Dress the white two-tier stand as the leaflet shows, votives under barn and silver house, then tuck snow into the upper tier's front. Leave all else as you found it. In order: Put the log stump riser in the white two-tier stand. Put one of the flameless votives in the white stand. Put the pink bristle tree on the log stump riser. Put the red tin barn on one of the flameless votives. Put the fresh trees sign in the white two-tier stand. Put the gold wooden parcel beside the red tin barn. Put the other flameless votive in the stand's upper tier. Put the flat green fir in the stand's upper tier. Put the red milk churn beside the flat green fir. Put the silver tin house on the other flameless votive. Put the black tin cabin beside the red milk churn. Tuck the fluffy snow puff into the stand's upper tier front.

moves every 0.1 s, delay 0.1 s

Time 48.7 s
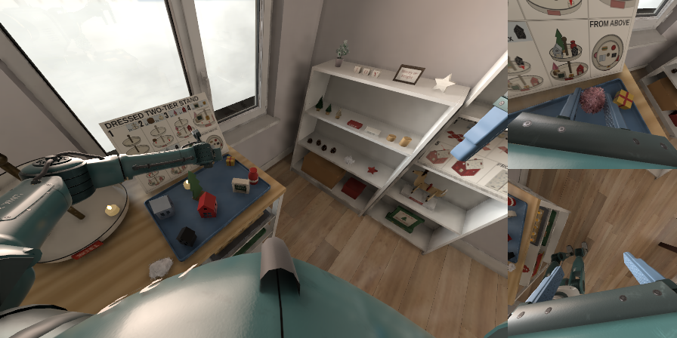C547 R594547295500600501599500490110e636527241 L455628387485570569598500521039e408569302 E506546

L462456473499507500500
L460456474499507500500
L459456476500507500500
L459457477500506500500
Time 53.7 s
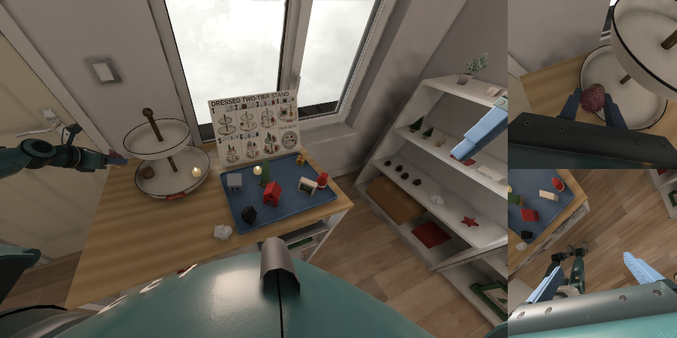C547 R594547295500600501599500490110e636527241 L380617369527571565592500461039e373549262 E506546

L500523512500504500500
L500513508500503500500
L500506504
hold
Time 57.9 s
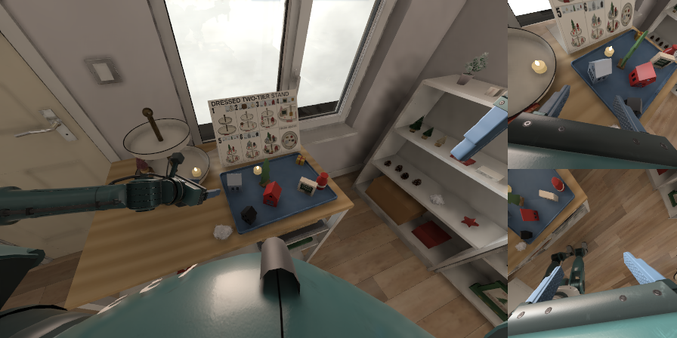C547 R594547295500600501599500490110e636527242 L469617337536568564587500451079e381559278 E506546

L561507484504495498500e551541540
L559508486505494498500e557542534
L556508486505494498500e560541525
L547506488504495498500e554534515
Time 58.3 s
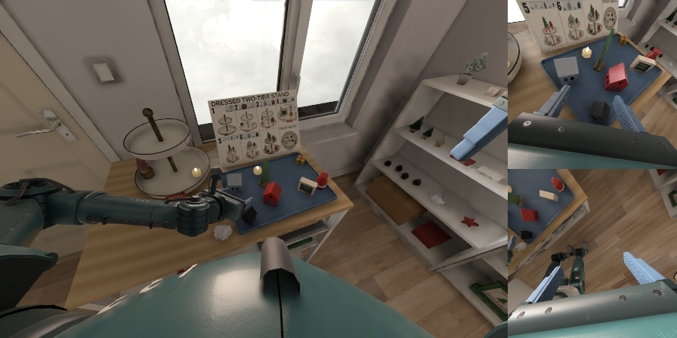C547 R594547295500600501599500490110e636527242 L495620331533562571590500457079e402577294 E506546

L537505491503495498500e544525509
L525504494502496499500
L516502496502498499500
L507501498
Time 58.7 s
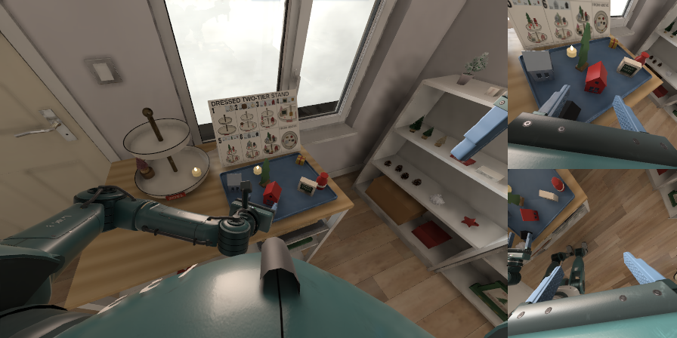C547 R594547295500600501599500490110e636527242 L512622326529558576593500464079e422588299 E506546

L502501499500500500500
hold
hold
L502503506
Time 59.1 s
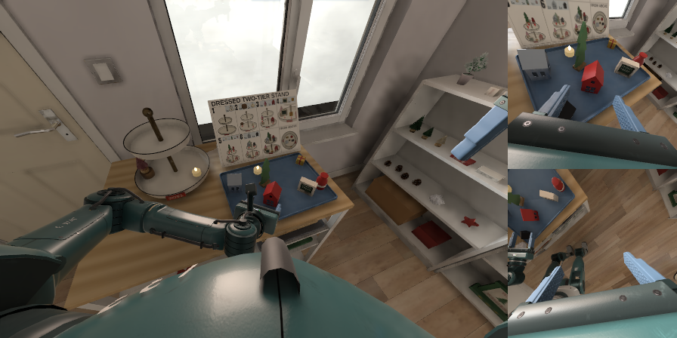C547 R594547295500600501599500490110e636527242 L514623326529557577594500465079e424590299 E506546

L504508512
L508514521500501500500
L511520527
L511521529e511499504
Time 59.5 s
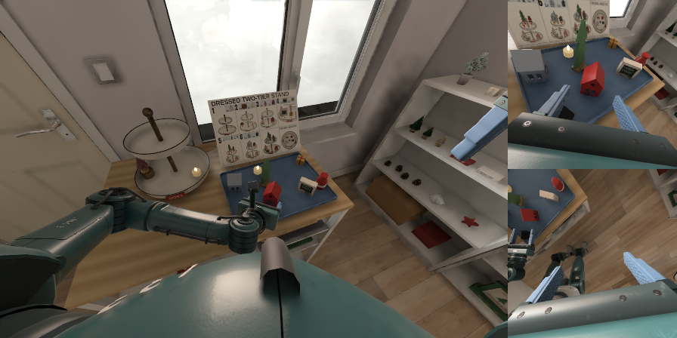C547 R594547295500600501599500490110e636527242 L516626331529557577594500465079e425590299 E506546

L510520526e511498505
L508516522
L507513516
L504508511
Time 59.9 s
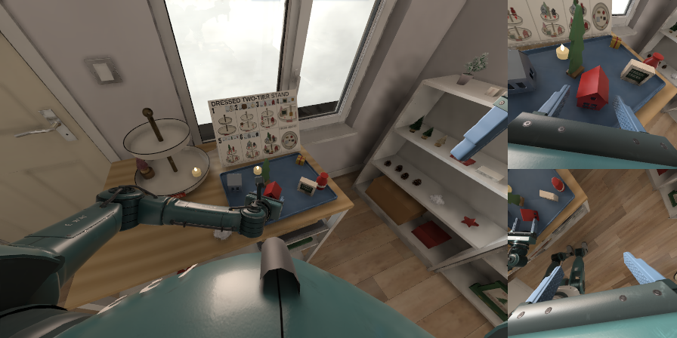C547 R594547295500600501599500490110e636527242 L520634342529557577593500464079e430590300 E506546

L503505507500500500469
hold
hold
hold
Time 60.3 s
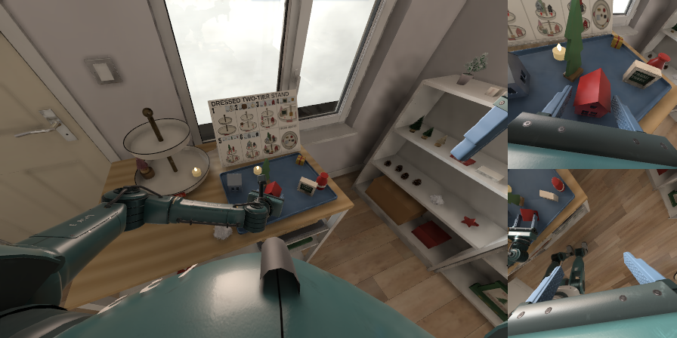C547 R594547295500600501599500490110e636527242 L522637346529557577593500464068e432591300 E506546

hold
hold
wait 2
L500493500
L499484500
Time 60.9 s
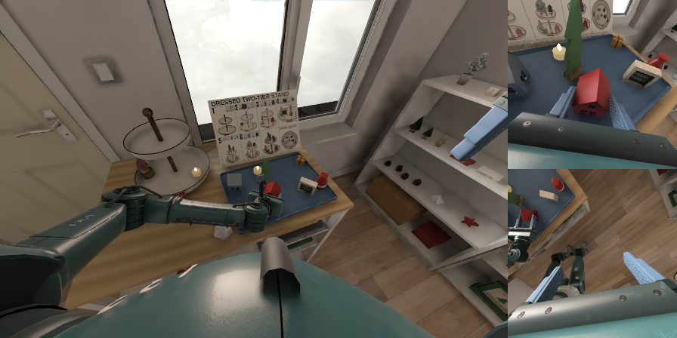C547 R594547295500600501599500490110e636527242 L521637346529557577593500464058e432591300 E506546

L498476501
L495472502500497500500e497488507
L483467504500491500500e494488507
L468464508500484500500e489489505
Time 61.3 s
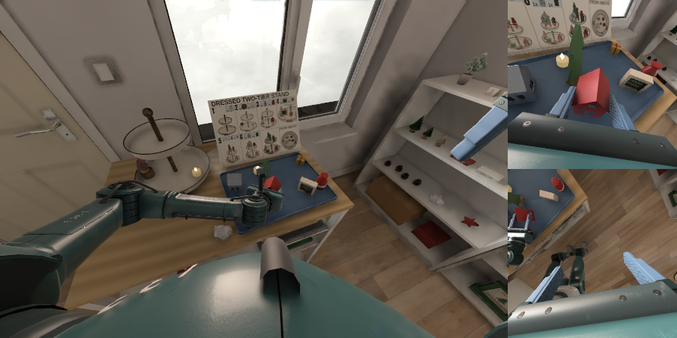C547 R594547295500600501599500490110e636527242 L520628346528557577594500466058e430587302 E506546

L453465513500481501500e482488502
L444468518500481501500e475485499
L440476523500484500500e466484495
L439483527500488500500e461482491
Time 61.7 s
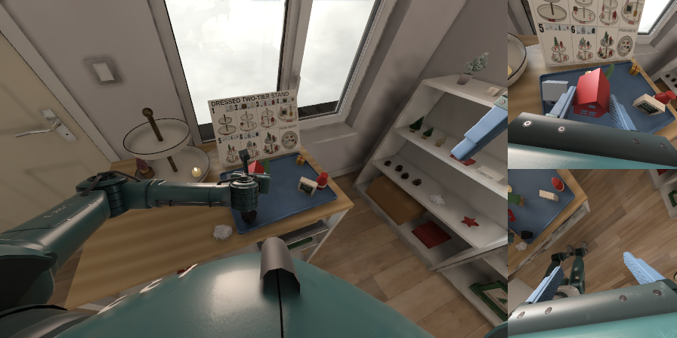C547 R594547295500600501599500490110e636527242 L502613351508558581599500490058e422582303 E506546

L438492529500490500500e460484486
L439499531500490500500e466486485
L440509530500487501500e475492486
L444515528501485501500e484497489
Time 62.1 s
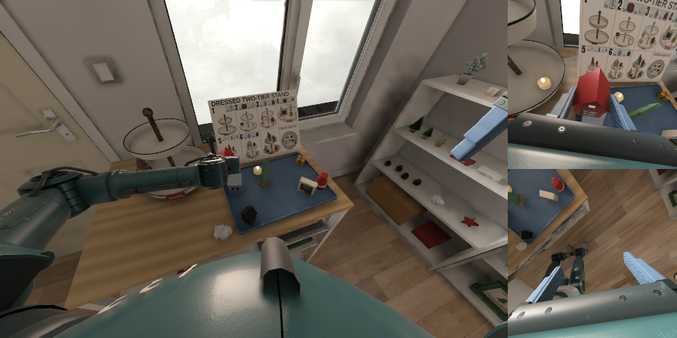C547 R594547295500600501599500490110e636527242 L476609363495558581600500506058e406575298 E506546

L453519522501486500500
L463518517500488500500
L476514510500491500500
L486509506500494500500
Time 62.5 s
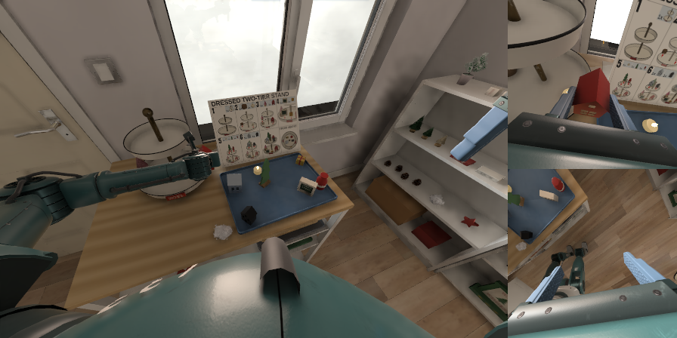C547 R594547295500600501599500490110e636527241 L455616373478558579596500526058e401575294 E506546

L494505502
L498501501500499500500
hold
hold
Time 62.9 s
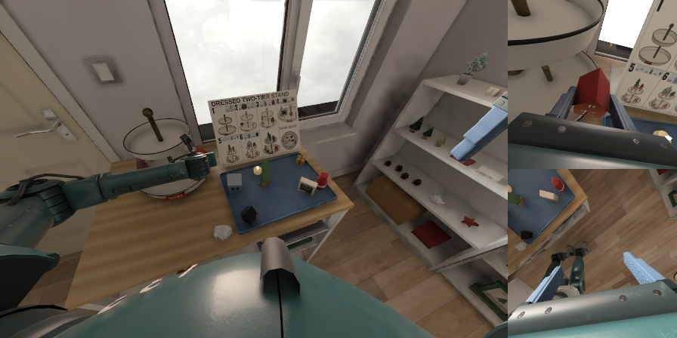C547 R594547295500600501599500490110e636527242 L451619375474558577595500532058e402576294 E506546

hold
hold
L501500500
hold
L501500500
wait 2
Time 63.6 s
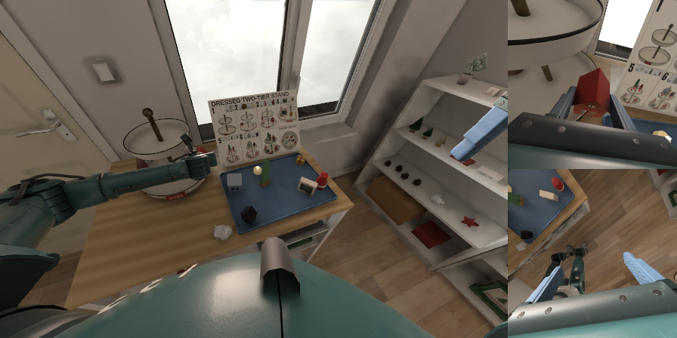C547 R594547295500600501599500490110e636527242 L452619375474558577595500532058e402576294 E506546

hold
L492500503
L484501506
L477502508500499500500
L474503509
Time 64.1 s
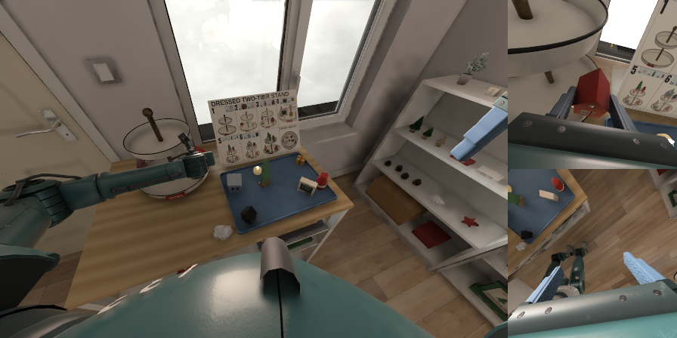C547 R594547295500600501599500490110e636527242 L449619376474558578595500532058e400575293 E506546

L478506508500499500500e492494496
L484511506
L492518503
L497523500
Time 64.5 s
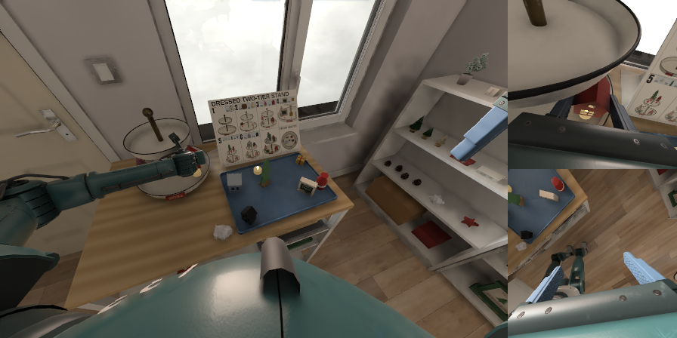C547 R594547295500600501599500490110e636527242 L440621380473557577594500533058e397574291 E506546

L500522499
L501518499
L501516499
L500518499498500500514
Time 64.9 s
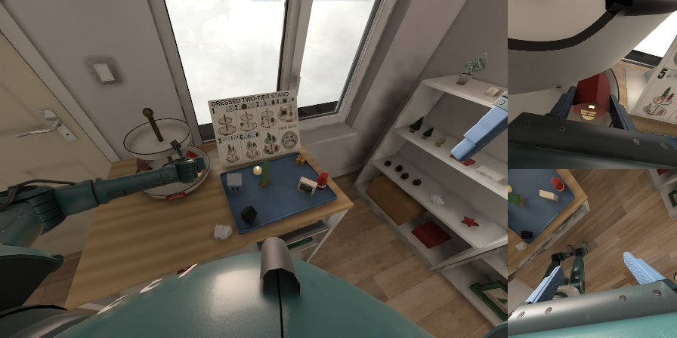C546 R594547295500600501599500490110e636527242 L439628381473556578594500533058e398577291 E506546

hold
hold
L501498499
hold
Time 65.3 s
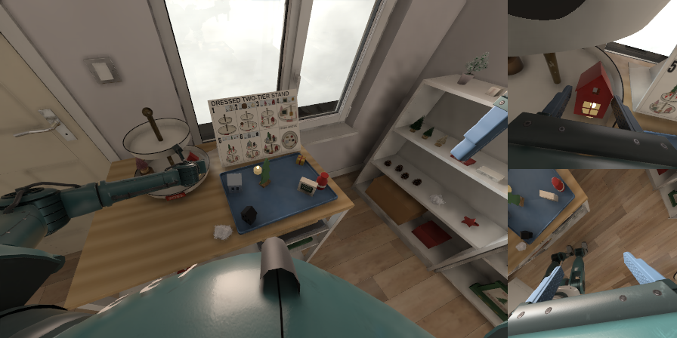C547 R594547295500600501599500490110e636527241 L439633380472558577594500534072e399578290 E506546

hold
hold
hold
hold
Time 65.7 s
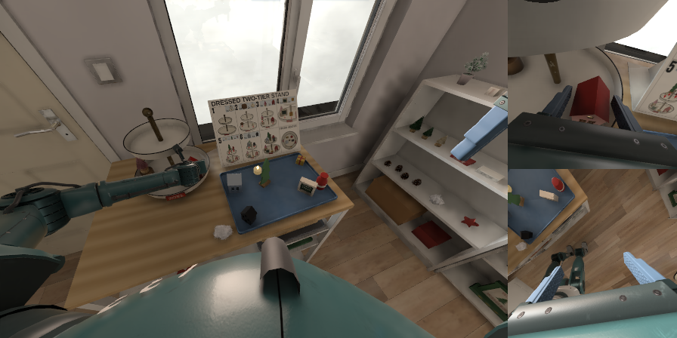C547 R594547295500600501599500490110e636527241 L439632380473558577594500533072e399578290 E506546

L502495494
L504490487
L507485480
L511482477501501500514
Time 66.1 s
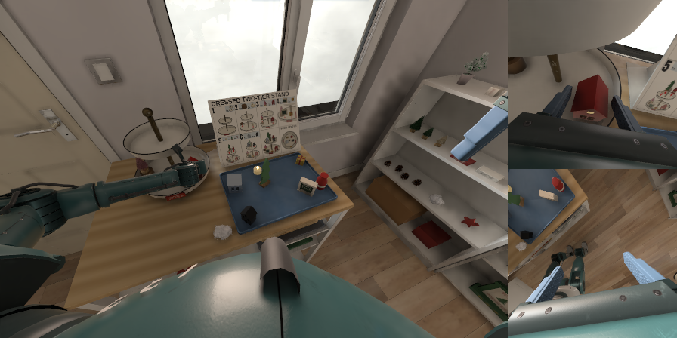C547 R594547295500600501599500490110e636527241 L440630377473558577594500533072e398578290 E506546

L522482478500504500500e496494500
L535484481499509500500e502496505
L552486484498514500500e510500510
L563489485498517499500e517504514
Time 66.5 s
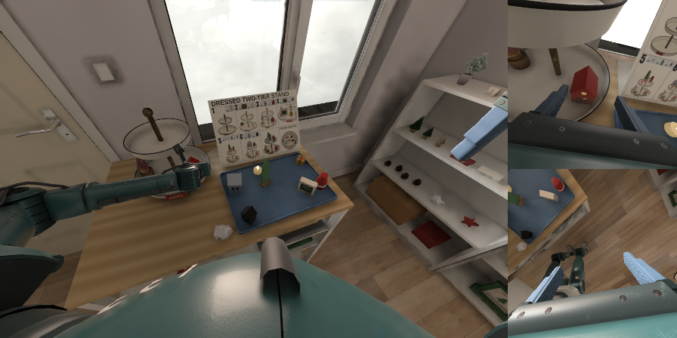C547 R594547295500600501599500490110e636527242 L449623368478558579596500527086e396576289 E506546

L568493487498518499500e524506518
L570498487497518500500e529508519
L570501488497517500500e534509519
L569504488496517500500e537508519
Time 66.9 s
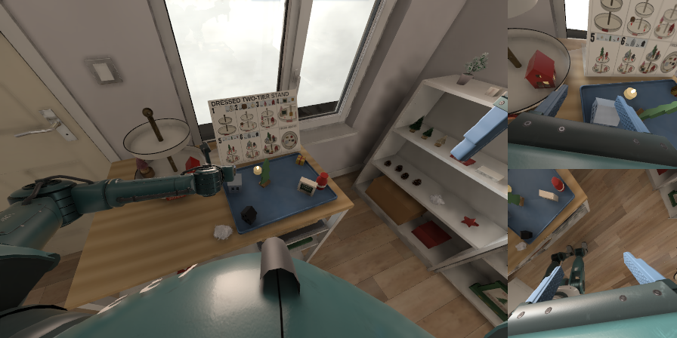C547 R594547295500600501599500490110e636527242 L477620361499561579600500501086e406578296 E506546

L569506488496516500500e540509517
L569506488496516500500e543507516
L569506488497516501500e544505514
L568506487497516501500e545503511
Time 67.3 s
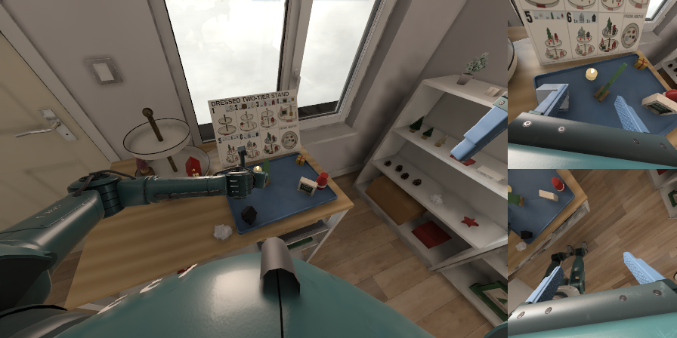C547 R594547295500600501599500490110e636527242 L507622356517565574597500477086e424582304 E506546

L567506486497517501500e545501509
L564505486497516501500e545498507
L555504488497514501500
L544503490498512500500
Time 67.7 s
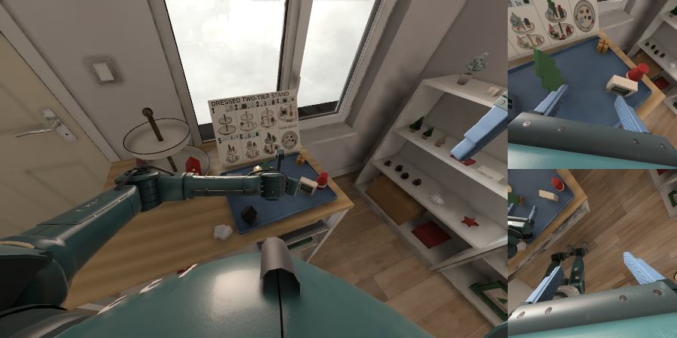C547 R594547295500600501599500490110e636527242 L536624351532569565589501455086e443582308 E506546

L529502493499508500500
L517501496499505500500
L508501498
hold
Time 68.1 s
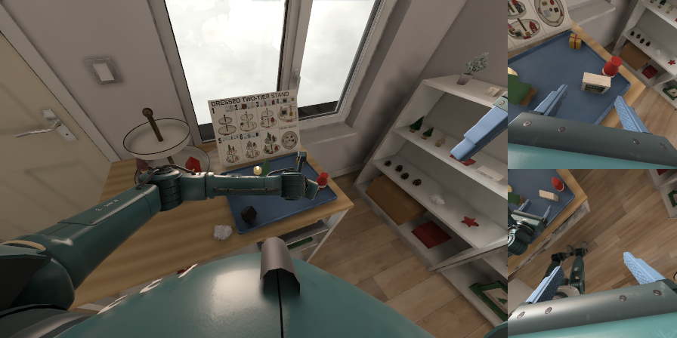C547 R594547295500600501599500490110e636527242 L550626347540571559583501444086e453582308 E506546

hold
L499500501
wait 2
L499500500
hold
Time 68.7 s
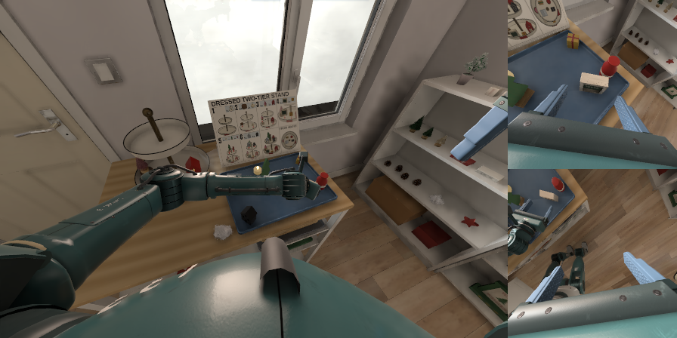C547 R594547295500600501599500490110e636527242 L551626347540571558582500443086e454582308 E506546

L499500501
hold
L500500500
hold
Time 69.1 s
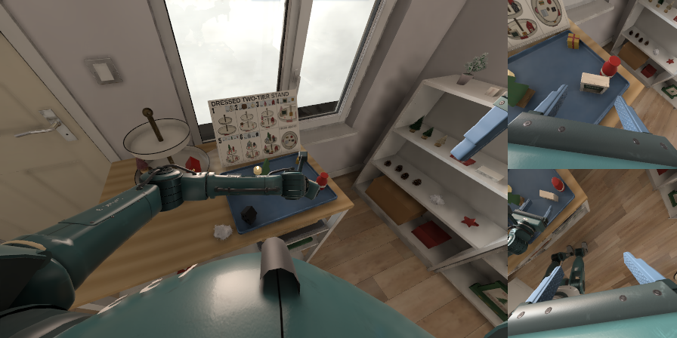C547 R594547295500600501599500490110e636527242 L550626347540571558582500443086e453582308 E506546

L503503502
L506508506500499500500
L511515511500498500500
L515521517
L515523519500499500500e524501495
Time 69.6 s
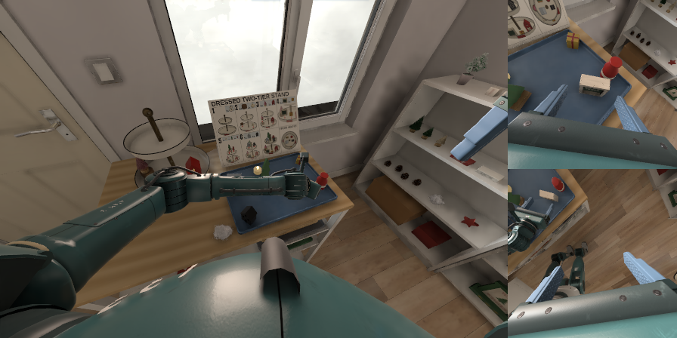C547 R594547295500600501599500490110e636527242 L553629350539571559583500444086e457583307 E506546

L512521517
L509515513
L505510508
L502505504500500500469
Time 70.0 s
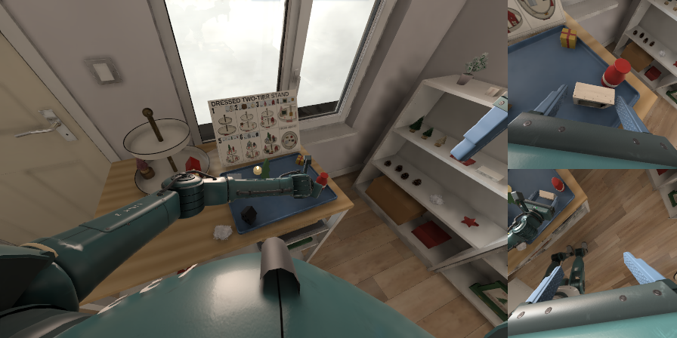C547 R594547295500600501599500490110e636527242 L559638357539571559584500445086e466584305 E506546

L501502501
hold
hold
hold
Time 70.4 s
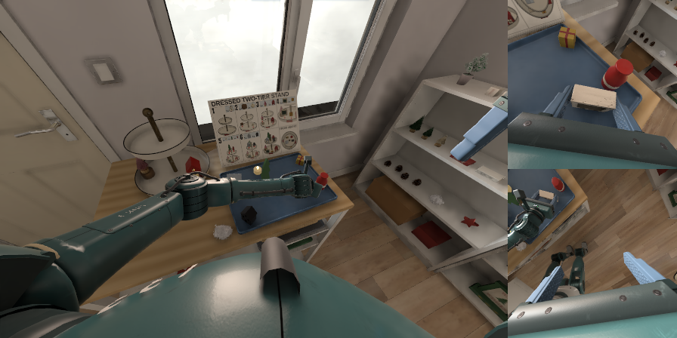C547 R594547295500600501599500490110e636527242 L559639358539571559584500445066e468584304 E506546

hold
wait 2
L500492500
L500483500
L499477501500499500500
